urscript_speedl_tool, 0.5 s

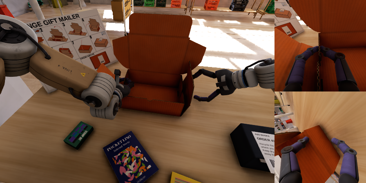R 241 379 417, -58 66 48, 28 72 -64, 64, tips 0 -40 146, 0 41 146. L -53 384 474, 19 31 93, 98 0 -20, 0, tips 0 4 145, 0 -9 146. Base. Head 9 44. Camera 446, 0 69 72, 100 0 0

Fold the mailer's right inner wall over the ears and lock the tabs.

speedl(in_tool([-0.074, -0.067, 0.041, -0.25, 0.19, -0.13]), a=5) # right
rq_move(121) # right
set_thumb([0.000, -0.002, 0.002]) # right
set_index([0.000, 0.000, 0.000]) # right
speedl(in_tool([0.000, 0.001, 0.000, 0.00, 0.00, 0.00]), a=5) # left
rq_move(255) # left
set_thumb([0.000, 0.000, 0.000]) # left
set_index([0.000, 0.000, 0.000]) # left
set_base([0.000, 0.000, 0.000])
set_head([0.00, 0.00])
